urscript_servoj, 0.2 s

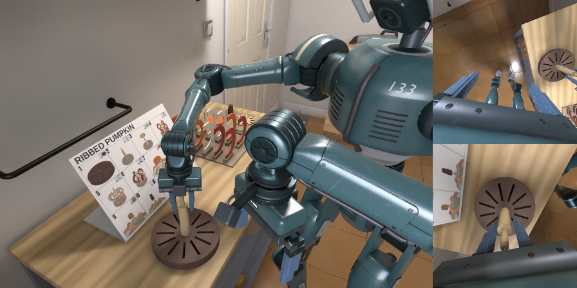R joints 76 42 -91 91 -100 80 -14, 493 -211 143, 0 0 -100, -90 45 0, 37. L joints 91 29 -79 93 -89 102 -116, 477 109 327, 0 0 -100, 0 -100 0, 110. Torso joints 470. Base. Camera 686 334 719, -41 -73 -54, -87 49 -1
servoj([1.3350, 0.7382, -1.5927, 1.5832, -1.7494, 1.3918, -0.2464]) # right
rq_move(170) # right
servoj([1.5864, 0.5141, -1.3724, 1.6251, -1.5455, 1.7757, -2.0264]) # left
rq_move(0) # left
set_torso([0.470])
set_base([0.000, 0.000, 0.0000])

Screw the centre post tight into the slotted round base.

servoj([1.3469, 0.7373, -1.6095, 1.5821, -1.7400, 1.3830, -0.7603]) # right
